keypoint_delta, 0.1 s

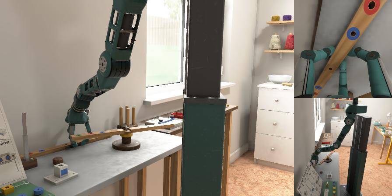R -299 397 1227, -1 100 0, 73 1 -69, 31, tips 0 -30 152, 17 10 149, -18 10 150. Base. Camera 412, 0 16 99, 100 -1 0

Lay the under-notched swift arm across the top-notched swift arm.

R499499501513501488491500508t500525489i486486490m515485490 B500500500
